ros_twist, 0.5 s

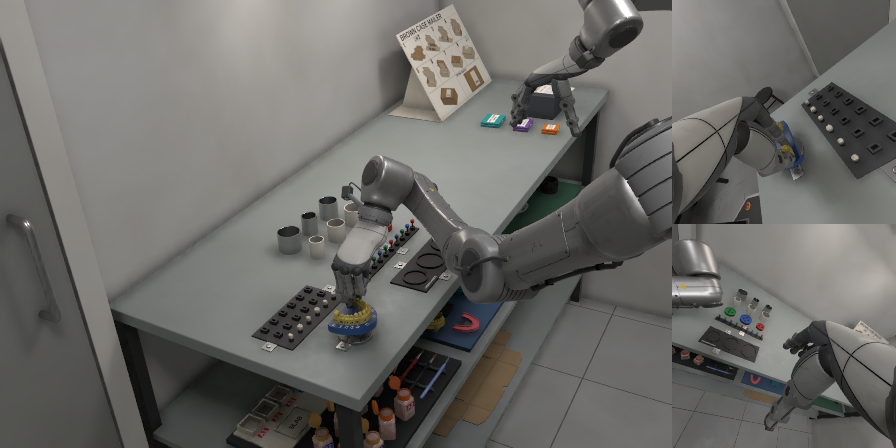R 515 -249 308, 0 0 -100, 100 0 0, 104, tips 9 -10 133, 25 112 135, 7 113 135, -11 113 131. L 670 148 60, 0 2 -100, 18 -98 -2, 2, tips 16 -37 134, 17 -63 135, 7 -48 70, -11 -45 62. Base. Camera -137 938 843, 64 -60 -48, -72 -69 -8

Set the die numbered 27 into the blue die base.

right_twist: {linear: {x: 0.000, y: 0.000, z: 0.000}, angular: {x: 0.00, y: 0.00, z: 0.00}}
right_gripper: {position: 0.104}
right_thumb: {thumb_x: 0.000, thumb_y: 0.000, thumb_z: 0.000}
right_index: {index_x: 0.000, index_y: 0.000, index_z: 0.000}
right_middle: {middle_x: 0.000, middle_y: 0.000, middle_z: 0.000}
right_ring: {ring_x: 0.000, ring_y: 0.000, ring_z: 0.000}
left_twist: {linear: {x: 0.000, y: 0.000, z: 0.000}, angular: {x: 0.00, y: 0.00, z: 0.00}}
left_gripper: {position: 0.004}
left_thumb: {thumb_x: 0.000, thumb_y: 0.018, thumb_z: 0.004}
left_index: {index_x: -0.002, index_y: -0.016, index_z: 0.005}
left_middle: {middle_x: 0.000, middle_y: 0.000, middle_z: 0.000}
left_ring: {ring_x: 0.000, ring_y: 0.000, ring_z: 0.000}
cmd_vel: {linear: {x: 0.000, y: 0.000}, angular: {z: 0.000}}
